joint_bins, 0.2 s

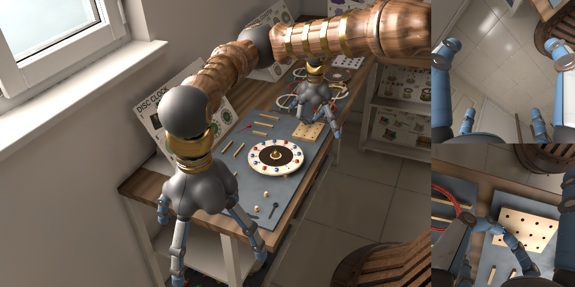R joints 70 65 -121 119 52 -78 2, 482 -273 31, 0 0 -100, 53 85 0, 7, tips 0 -13 163, 135 0 167, 0 14 164, -131 0 169. L joints -18 74 88 124 -77 -101 -14, 446 549 291, 0 0 -100, 0 -100 0, 195, tips 0 110 179, 110 0 179, 0 -110 179, -110 0 179. Torso joints 434. Camera 141 940 867, 45 -67 -59, -87 -48 -11

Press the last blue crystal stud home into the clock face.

128 129 129 129 129 127 128 0 128 128 128 125 128 130 128 128 128 129 128 129 128 128 128 128 128 128 128 255 128 128 128 128 128 128 128 128 128 128 128 128 128
